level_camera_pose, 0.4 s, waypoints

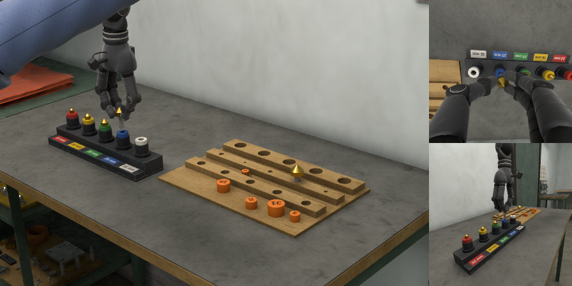R -258 610 1651, -4 100 5, -71 -6 70, 11, tips 0 -17 176, 15 16 177, -15 18 178. Camera 751, -2 39 92, 100 4 0
R436652663496600505429494570011t500500500i500500500m500500500

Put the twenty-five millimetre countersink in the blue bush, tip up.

R436653663496600505429494570000t500527486i500480491m500475489
